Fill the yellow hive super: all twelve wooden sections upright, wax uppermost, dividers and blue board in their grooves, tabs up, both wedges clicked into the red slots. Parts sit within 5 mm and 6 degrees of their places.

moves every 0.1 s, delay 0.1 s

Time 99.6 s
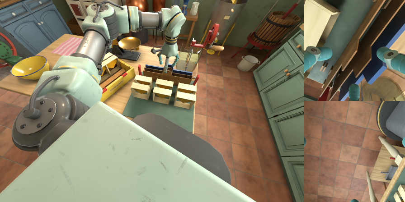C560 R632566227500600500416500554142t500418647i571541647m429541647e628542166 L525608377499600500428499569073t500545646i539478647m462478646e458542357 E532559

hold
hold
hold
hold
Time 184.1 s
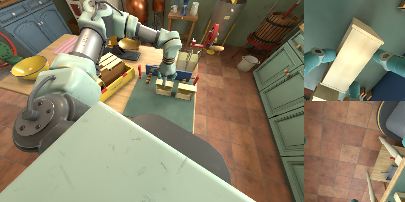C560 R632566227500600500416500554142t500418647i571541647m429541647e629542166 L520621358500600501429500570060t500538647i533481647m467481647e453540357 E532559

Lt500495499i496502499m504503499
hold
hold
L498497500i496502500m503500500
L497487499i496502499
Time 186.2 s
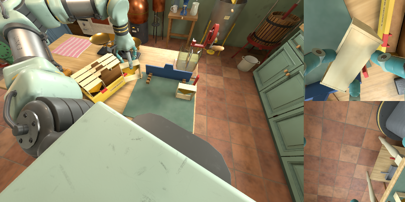C560 R633566228500600500416500554142t500418647i571541647m429541647e629542166 L463591367500600500400500507055t500535646i533481647m470484646e398534335 E532559

L429494513500475501500
L430493513500475501500
L432493513500476501500
L442494511500479501500
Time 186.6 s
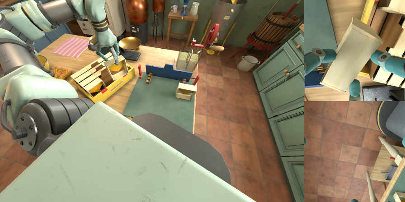C560 R633566228500600500416500554142t500418647i571541647m429541647e629542167 L440589372500600500402500478055t500535646i533481647m470484646e388542326 E532559

L455496508500484501500
L472498505500490501500
L485500502
hold
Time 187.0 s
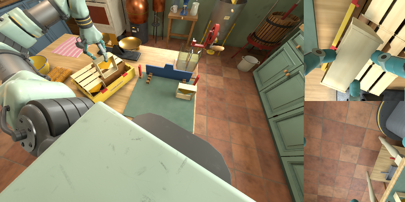C560 R633566228500600500416500554142t500418647i571541647m429541647e630542167 L428589374500600500407500464055t500535646i533481647m470484646e384545322 E532559

hold
hold
hold
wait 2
L500499498
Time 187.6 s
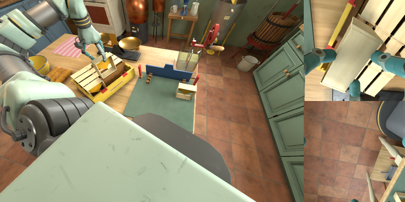C560 R633566228500600500416500554142t500418647i571541647m429541647e630542167 L428589374499600500407499464055t500535646i533481647m470484646e384546322 E532559

hold
Li497503500m502499500
hold
L500498499
Li496502499m501500500
hold
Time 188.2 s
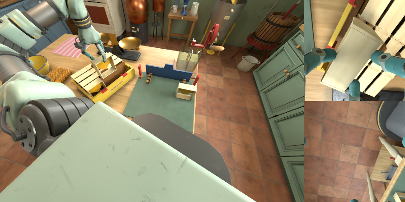C560 R633566228500600500416500554142t500418647i571541647m429541647e630542167 L428589374499600500407499464055t500535646i533481647m470483646e384546322 E532559

L499499499
L498505499500499498500
L497513499500499497500
L497527499
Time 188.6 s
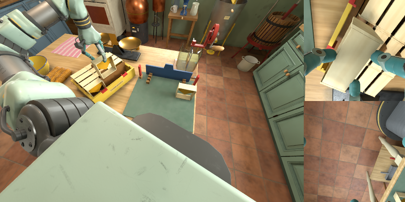C560 R633566228500600500416500554142t500418647i571541647m429541647e629542167 L428590374500600500407500464055t500535646i533481647m470483646e384546321 E532559

L498539499
L501548497502500502500
L505552495504500504500
L506549492506500506500
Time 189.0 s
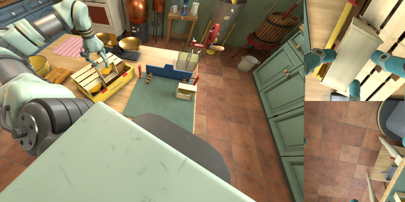C560 R633566228500600500416500554142t500418647i571541647m429541647e630542167 L428603374500600501407500463055t500535646i533481647m470483646e383549320 E532559

L505543491507500507500
L500533493506500507500
L496525496505501506500
L494516498
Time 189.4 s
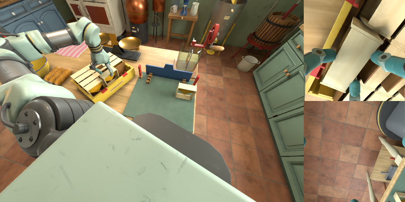C560 R633566228500600500416500554142t500418647i571541647m429541647e629542167 L428615373492599507407495463055t500535646i533481647m470483646e382550320 E532559

L496511499
L498506499501500500500
L499503499
hold
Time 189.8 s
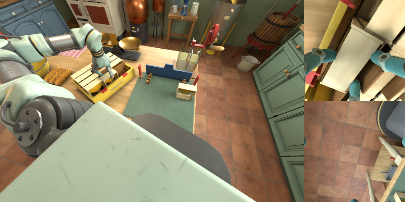C560 R633566228500600500416500554142t500418647i571541647m429541647e630542167 L427619373491599508407495464055t500535646i533481647m470483646e382551319 E532559

L499500499
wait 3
Lt500499500i498502499
Li499501500m501500500
Lt500501500i501500500m499500500
Lt500503500i502499500m498499500
Lt500504500i503498500m497498500
Lt500505500i504498500m496497500
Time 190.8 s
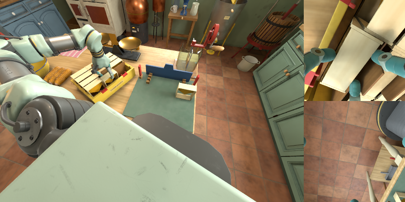C560 R633566228500600500416500554142t500418647i571541647m429541647e630542167 L427619373491599509407495464060t500537646i535480647m468483647e382551319 E532559

Lt500507500i505497500m493495500
Lt500506500i503498500
hold
hold
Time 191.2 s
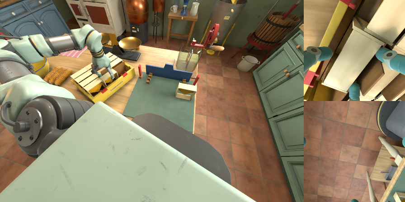C560 R633566228500600500416500554142t500418647i571541647m429541647e630542167 L427619373491599509407495464073t500544646i539478647m462478647e382551319 E532559

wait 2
L499497500
L498496500
L498494501
L497493501
L497491501
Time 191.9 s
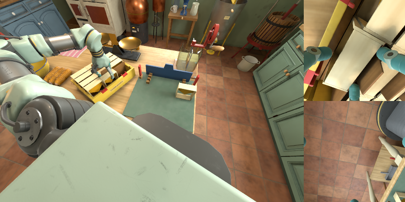C560 R633566228500600500416500554142t500418647i571541647m429541647e630542167 L427618373491599508407495464073t500544646i539478647m461478647e382551319 E532559

L498488501
L501483499
L515479497500504500500
L531476493499508500500
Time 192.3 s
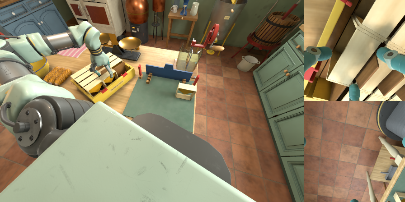C560 R633566228500600500416500554142t500418647i571541647m429541647e630542167 L427614373491599509407495464073t500544646i539478647m461478647e382550319 E532559

L551479490499513500500
L564485487498516500500
L572491486498519500500
L575495485497520499500
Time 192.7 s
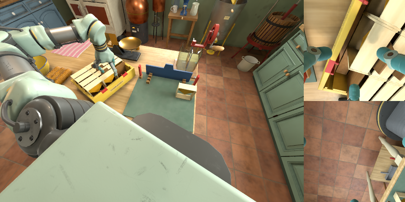C560 R633566228500600500416500554142t500418647i571541647m429541647e630542167 L441609371492599509403494476073t500544646i539478647m461478647e389545328 E532559

L576497484497520499500
L577498484497520499500
L577499484498520499500
L577499484498520499500e562485538
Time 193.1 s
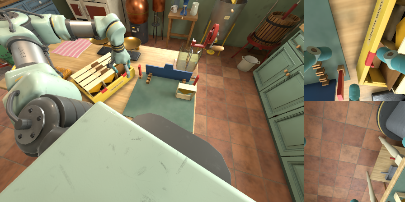C560 R633566228500600500416500554142t500418647i571541647m429541647e629542167 L464608367494600507400494496073t500544646i539478647m461478647e404539340 E532559

L577499484498520498500e564486534
L577499484497520498500
L577499484497520498500
L577499484497520499500
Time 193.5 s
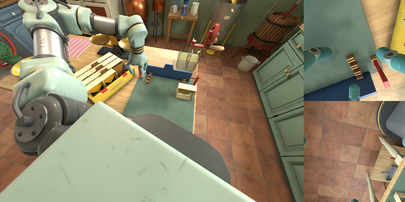C560 R633566228500600500416500554142t500418647i571541647m429541647e629542166 L487608362496600506402495517073t500544646i539478647m461478647e424535350 E532559

L577499484498520499500
L576499485498520499500
L576499485498520499500
L576499485498520499500
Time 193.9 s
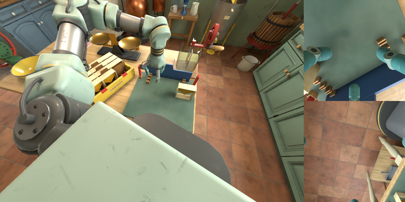C560 R632566228500600500416500554142t500418647i571541647m429541647e629542166 L511608358497600504407496537073t500544646i539478647m461478647e446534355 E532559

L576499485498520499500
L576499485498520498500e576500496
L575500485498519498500
L572502486498519498500
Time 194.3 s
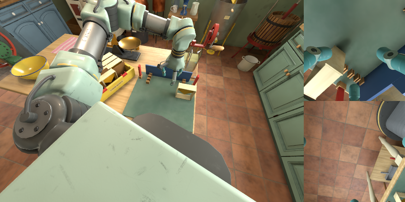C560 R632566227500600500416500554142t500418647i571541647m429541647e629542166 L534608353498600502417498556073t500544646i539478647m461478647e468534355 E532559

L560506488498516499500
L545509490499512499500
L527508494
hold
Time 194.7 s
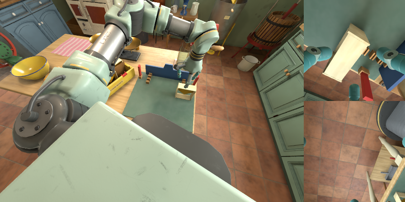C560 R632566227500600500416500554142t500418647i571541647m429541647e628542166 L552611350499600500427499569073t500544646i539478647m461478647e484536352 E532559

L504501499500501499500
hold
hold
hold
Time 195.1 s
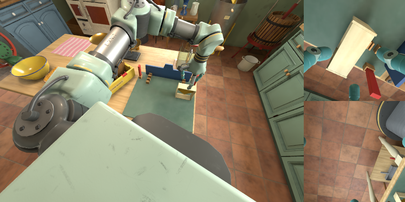C560 R632566228500600500416500554142t500418647i571541647m429541647e629542166 L554612349500600500428500570073t500544646i539478647m461478647e485537351 E532559

hold
hold
L497499500
hold
hold
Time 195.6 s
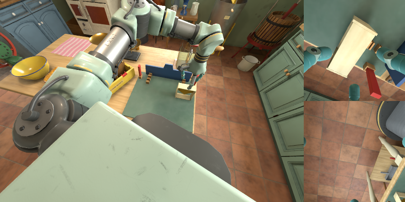C560 R632566228500600500416500554142t500418647i571541647m429541647e629542166 L554612349500600500428500570073t500544646i539478647m461478647e485537351 E532559

hold
hold
L498504500
L498510499
L498517500
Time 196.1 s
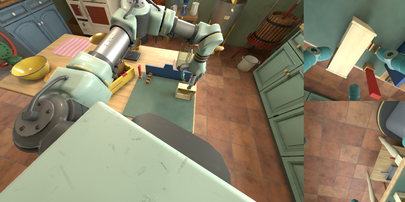C560 R632566228500600500416500554142t500418647i571541647m429541647e629542166 L554612349500600500428500570073t500544646i539478647m461478647e485537352 E532559

L499519500
L499519500
L499517499
L498512499
